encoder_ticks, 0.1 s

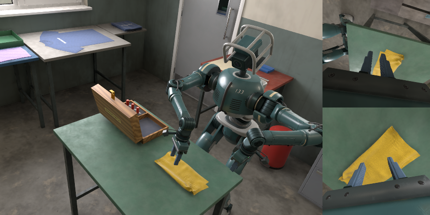R joints 93 -2 -97 60 -95 83 -87, 557 45 78, 18 -5 -98, -49 -87 -5, 57. L joints 117 66 -112 104 -69 83 -54, 434 301 152, 0 -21 -98, 100 2 -1, 20. Torso joints 318. Base. Camera 1329 676 988, -60 -60 -53, -74 66 10
3102,2027,946,2733,968,2990,1055,57,3379,2801,772,3233,1262,2994,1438,20,318,0,0,2048

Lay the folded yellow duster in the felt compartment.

3109,2021,944,2761,960,2981,982,57,3378,2799,772,3233,1262,2994,1439,20,318,0,0,2048
